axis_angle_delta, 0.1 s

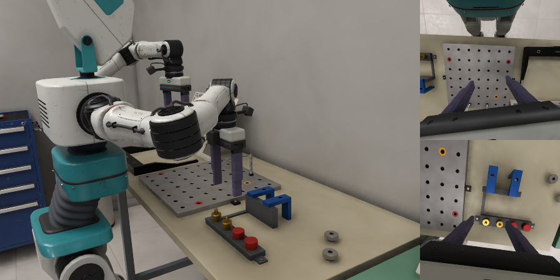R 320 -361 976, 0 0 -100, -6 -100 0, 92. L 365 9 1087, 0 0 -100, -13 99 0, 92. Base. Camera -185 -1121 1337, 50 83 -24, 85 -53 -5

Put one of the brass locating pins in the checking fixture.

right position: -1.8 0.8 -2.5; rotation: 0.98 -0.16 -0.13 0.1; gripper: 5.9
left position: -0.8 3.7 -1.1; rotation: -0.01 0.00 1.00 7.8; gripper: 6.7
base: 0.0 0.0 0.0
